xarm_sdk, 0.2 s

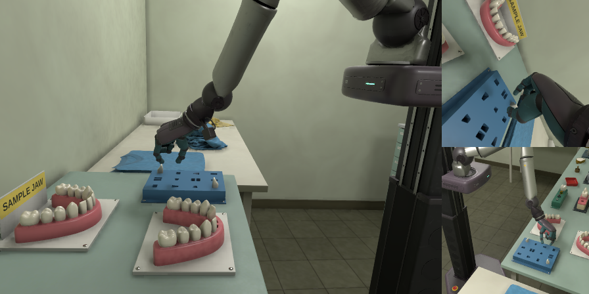R 613 -80 100, 6 -47 -88, 99 12 0, 18, tips 14 24 124, 15 70 125, 6 44 74, -10 40 66, -21 39 60. Base. Camera 529 755 352, -7 -97 -24, -100 6 4
arm.set_servo_cartesian([613.0, -80.5, 99.9, -180.0, 28.2, 97.1])
arm.set_gripper_position(158)
arm.move_thumb(14.4, 23.8, 124.1)
arm.move_index(15.2, 69.7, 125.0)
arm.move_middle(6.1, 43.6, 74.2)
arm.move_ring(-9.9, 40.2, 65.8)
arm.move_little(-21.4, 39.0, 59.7)
base.move(0.0, 0.0, 0.0)

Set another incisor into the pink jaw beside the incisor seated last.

arm.set_servo_cartesian([641.9, -141.6, 96.2, -180.1, 28.7, 91.5])
arm.set_gripper_position(157)
arm.move_thumb(14.6, 23.1, 124.2)
arm.move_index(14.6, 70.0, 125.0)
arm.move_middle(5.7, 43.1, 74.1)
arm.move_ring(-10.0, 40.1, 65.7)
arm.move_little(-21.1, 39.0, 59.9)
base.move(0.0, -0.1, 0.0)
